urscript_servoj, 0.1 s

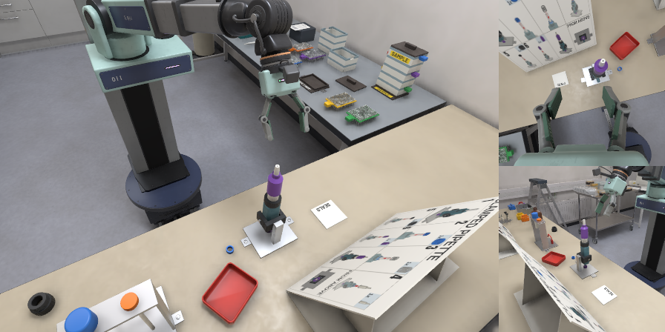R joints -19 102 89 126 -12 -74 -145, 790 205 302, 51 -4 -86, -24 -97 -10, 70. Torso joints 649. Base. Camera 1156 -105 681, -59 35 -72, 49 87 3
servoj([-0.3294, 1.7772, 0.089, 0.126, -0.2085, -1.2855, -2.5315])
rq_move(69)
set_torso([0.649])
set_base([0.000, 0.000, 0.0000])

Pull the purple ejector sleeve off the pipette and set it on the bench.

servoj([-0.3136, 1.7419, 0.063, 0.100, -0.2874, -1.0977, -2.6042])
